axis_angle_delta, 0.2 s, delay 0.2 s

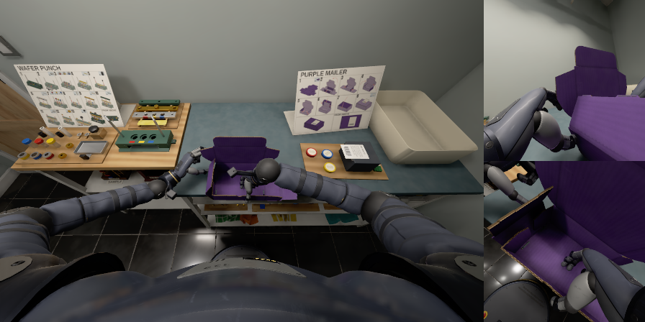R 376 -15 912, -40 16 -90, 91 16 -38, 63, tips 15 8 124, 24 86 125, 6 85 124, -9 40 66, -21 39 59. L 498 140 956, 36 -79 -50, -69 14 -71, 59, tips 14 -10 124, 23 -84 126, 6 -83 125, -10 -40 66, -22 -39 60. Base. Head 0 57. Camera 116 0 1548, 55 0 -84, 0 -100 0

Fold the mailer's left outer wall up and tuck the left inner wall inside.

right position: 0.1 -0.2 -1.0; rotation: -0.18 0.98 0.03 1.3; gripper: 7.2; thumb: -0.1 0.2 0.0; index: 0.0 0.0 0.0; middle: 0.1 2.4 0.1; ring: 0.0 0.0 0.0; little: 0.0 0.0 0.0
left position: -1.0 -0.5 0.1; rotation: -0.52 0.85 0.13 0.2; gripper: 5.8; thumb: 0.1 0.0 0.1; middle: 0.0 0.0 0.0; ring: 0.0 0.0 0.0; little: 0.0 0.0 0.0
base: 0.0 0.0 0.0
